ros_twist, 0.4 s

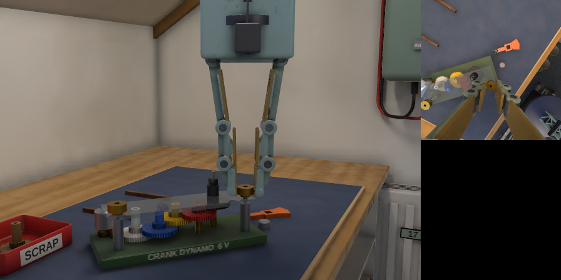R 809 -163 103, 0 0 -100, -92 -40 0, 23. Camera 570 426 259, 44 -88 -16, -89 -45 0

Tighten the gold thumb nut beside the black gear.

twist: {linear: {x: -0.002, y: -0.001, z: 0.000}, angular: {x: 0.00, y: 0.00, z: -1.53}}
gripper: {position: 0.014}
